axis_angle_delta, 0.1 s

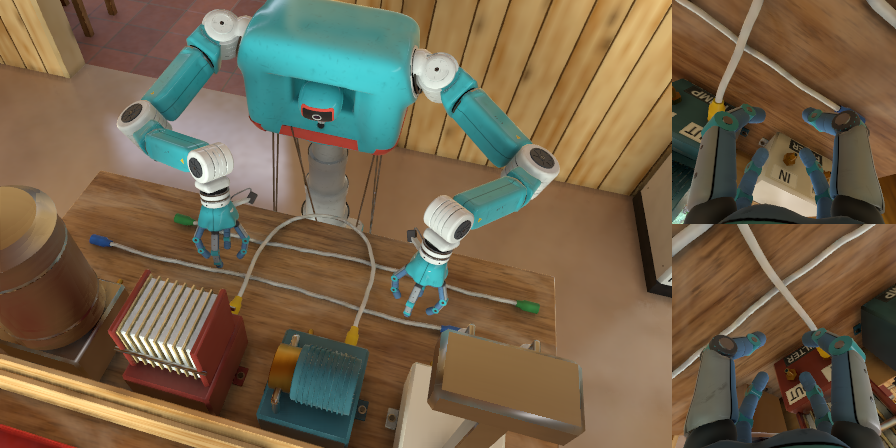R 547 -90 120, 35 14 -93, 91 19 37, 57, tips 0 -35 124, 35 0 123, 0 35 123, -35 0 124. L 547 333 120, 31 -9 -95, -92 23 -32, 57, tips 0 35 123, 35 0 123, 0 -35 123, -35 0 123. Base. Camera 1088 268 1011, -61 -13 -78, -26 96 5

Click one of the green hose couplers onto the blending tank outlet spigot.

right position: -2.3 -1.9 0.1; rotation: 0.01 0.08 -1.00 9.3; gripper: 5.7; thumb: 0.0 0.0 0.0; index: 0.0 0.0 0.0; middle: 0.0 0.0 0.0; ring: 0.0 0.0 0.0
left position: -2.3 3.4 0.0; rotation: -0.04 -0.03 1.00 9.0; gripper: 5.7; thumb: 0.0 0.0 0.0; index: 0.0 0.0 0.0; middle: 0.0 0.0 0.0; ring: 0.0 0.0 0.0
